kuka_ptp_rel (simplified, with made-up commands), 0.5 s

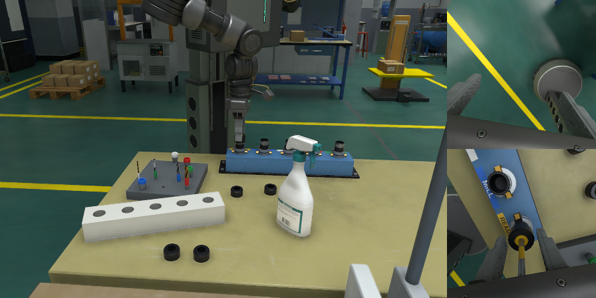R joints 92 40 -118 121 -66 -12 -52, 416 -276 119, 0 0 -100, 65 -76 0, 43. L joints -6 132 7 113 -69 38 126, 375 510 441, 0 0 -100, 0 -100 0, 110. Torso joints 751. Base. Camera 1182 -933 503, -73 56 -39, 61 79 0

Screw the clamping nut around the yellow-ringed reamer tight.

R: PTP_REL {A1 1.68, A2 -1.01, A3 -3.28, A4 -0.11, A5 2.64, A6 0.22, A7 -58.57}
L: PTP_REL {A1 -0.15, A2 -0.24, A3 -0.05, A4 0.16, A5 0.14, A6 -0.35, A7 0.14}
SET_torso({t1 2.4})
